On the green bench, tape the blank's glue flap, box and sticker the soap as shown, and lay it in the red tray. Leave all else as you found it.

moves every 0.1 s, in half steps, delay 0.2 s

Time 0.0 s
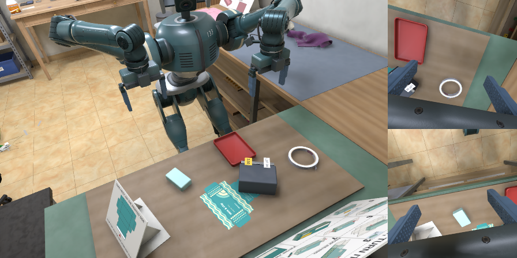C542 R451621418500600499589500545110e387571458 L549624427500600500590500544110e579580495

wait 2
R504500502502502496500
R510500506502506492500
R516500509504512488500e494502506
R522498513509516482500e492502508
R527494517511520476500e488506510
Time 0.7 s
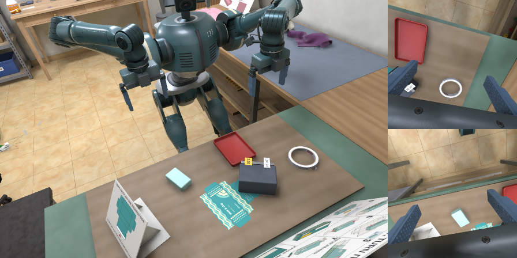C542 R452621419504600501591496542110e386572458 L549624427500600500590500544110e579580495

R533492519513524470500e484508511
R541488521517530467500e482510511
R547480524523536463500e480514511
R551470524527540459500e478516513
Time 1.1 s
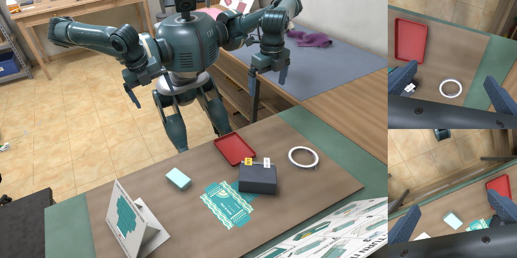C542 R458620422523597507594476526110e384573460 L549624427500600500590500544110e579580495

R553460522532542455500e475518515
R555448518540546451500e473520515
R556436514548550448500e474524513
R552422508556552446500e474528513
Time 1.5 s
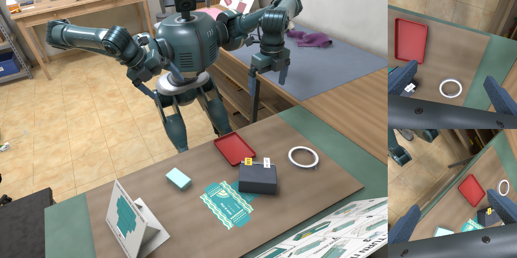C542 R469613427555582514584446490110e380575463 L549624427500600500590500544110e579580495

R544410498564552444500e474532513
R532402487572552442500e474534513
R521398475582552443500e474534513
R507396462592548441500e476538509
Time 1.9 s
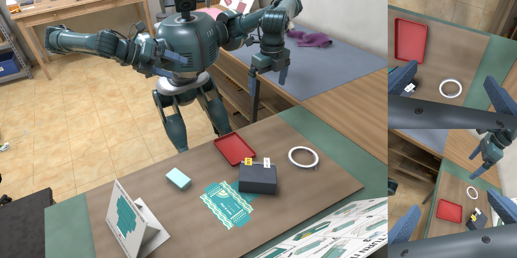C542 R480595428587546515544436438110e374581466 L549624427500600500590500544110e579580495

R492398450600544439500e478542505
R478410437606538438500e478544505
R465426427614532438500
R457450416620526438500
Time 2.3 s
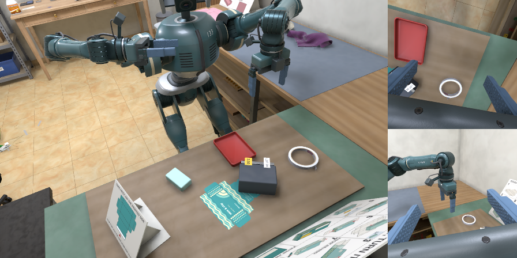C542 R480574419600499496496486401110e369588468 L549624427500600500590500544110e579580495

R453474414624520436500
R455504416628514438500
R461532423632508441500
R472558431634504443500
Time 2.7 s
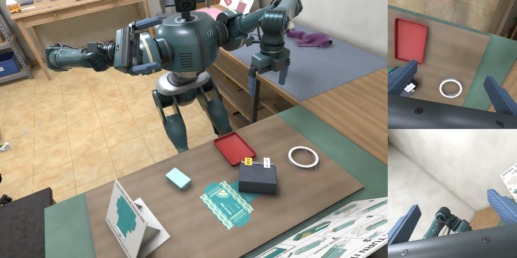C542 R470565402589471463495572430110e366598468 L549624427500600500590500544110e579580495

R486584445636502445500e501546480
R497604460632502455500e503554474
R505608474615502470500e509552466
R511604482590504489500
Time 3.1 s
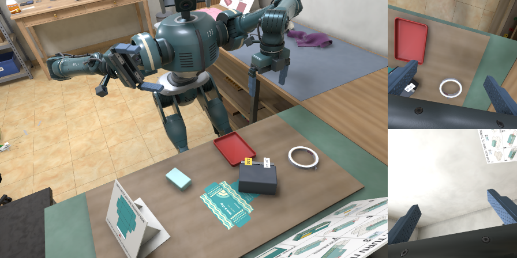C542 R465579388577487438532593520110e365606466 L549624427500600500590500544110e579580495

R516594491570502502500e521542459
R520584503560498512500e526532457 Le500500500
R525578517553494518500e530522453
R533572531551490524500e534512451
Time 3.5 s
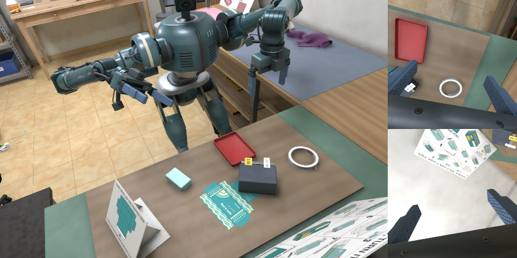C542 R468600385576521439540560570110e368617458 L549624427500600500590500544110e579580495

R533566541547486528500e536504451
R526554547539484529500e534498457
R522546553535484531500e535492459 Le498502500
R516538553531484533500e535484463 Le498500502
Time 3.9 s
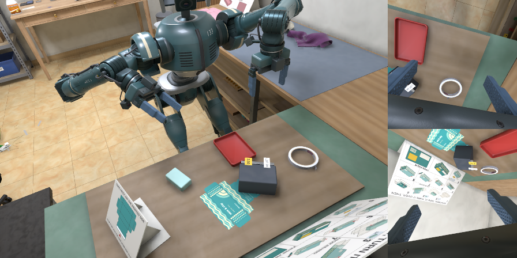C542 R474614392574553458525536590110e374620449 L549624427500600500590500544110e579580495

R508530554527484533500e535480467 Le498500500
R500524552523486533500e533480471
R494518548521486533500e533474475
R490512544517488533500e531472477
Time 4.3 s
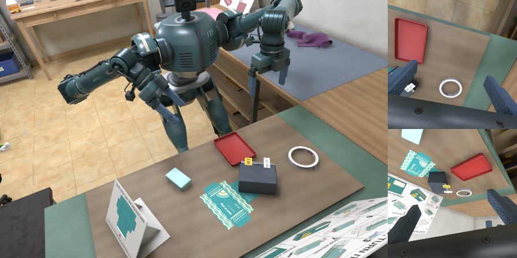C542 R477622403563576480507519598110e382617441 L549624427500600500590500544110e579580495

R487508538513488530500e525474483
R485504533511490528500e525472485
R485500529509492526500e522476487
R485498523507494522500e520480489
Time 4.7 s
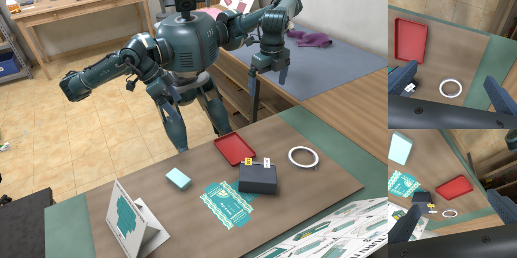C542 R475625412545589495495508600110e387611436 L549624427500600500590500544110e579580495

R485498517505494518500e516482493
R488498514503494516500e512484494
R492498512504496512500e510486496
R494498508502498508500
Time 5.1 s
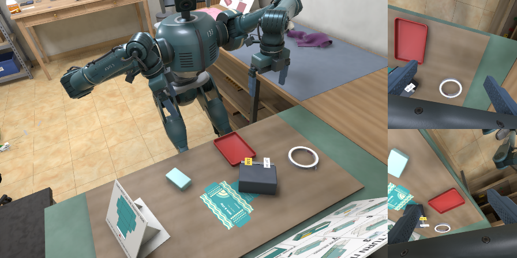C542 R472624417530595501490502599110e391607434 L549624427500600500590500544110e579580495

hold
hold
hold
R500500500500500500460 L474504495498494512495
R500500500500500500460 L446506490493488526500
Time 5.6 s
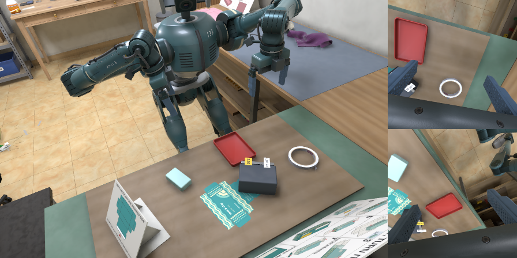C542 R471624418526597503489500599110e393605434 L549624427500600500590500544110e579580495

R500500500500500500460 L415504483493482542500
R500500500500500500461 L391498482494474554500
L373484482498466564500
L367468481503460572500e512534490
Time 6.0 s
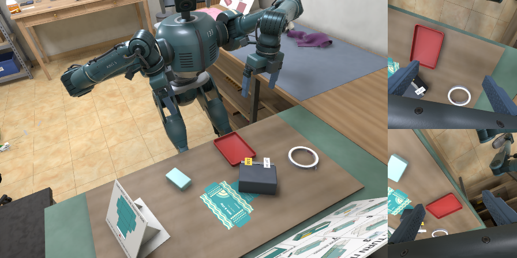C542 R471624418525597503489500599091e393605434 L538625426483598496584517551105e580583495

L371452481511456578500e512534490
L383440482519454579500e512534492
L399430480527452579500e510534492
L415422477533452579500e510530496
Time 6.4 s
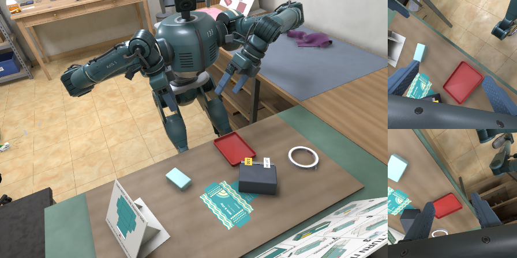C542 R471624418525597503489500599061e393605434 L511619422440579488550549572105e582590492

L435418472541452579500e508530494
L453418466547452578500
L471426461553454576500
L487434458557454576500
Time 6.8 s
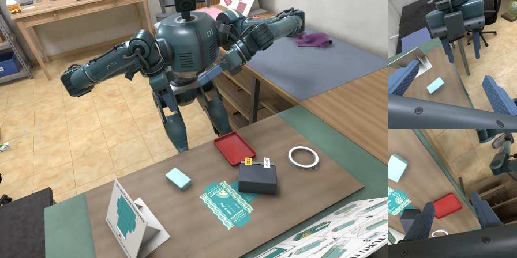C542 R471624418525597503489500599061e392605434 L493603417412541476493540591105e584596491

L504446454561456574500
L516460453566458572500
L526478451568458570500
L534496451572458569500
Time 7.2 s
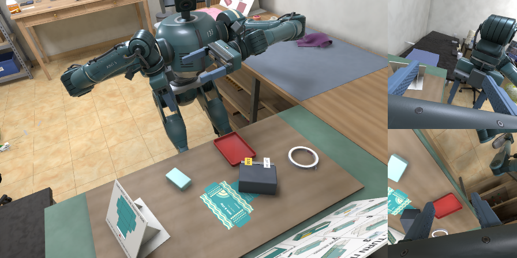C542 R471624418525597503489500599061e392605434 L489589408411506455454485588105e585599491

L542516453574460567500
L545534460574460567500
L545556470576458563500
L543570479578458559500e485450516
